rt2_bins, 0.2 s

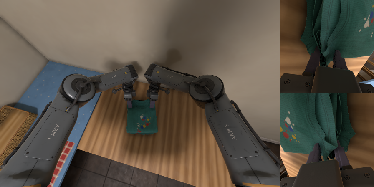R 468 -81 63, -46 7 -88, 89 -1 -46, 32. L 469 70 64, -47 -6 -88, -88 0 47, 32. Base. Head 0 66. Camera 220 0 805, 41 0 -91, 0 -100 0

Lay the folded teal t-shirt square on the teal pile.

0 136 128 131 128 118 128 167 135 128 131 127 117 128 168 128 128 128 128 128
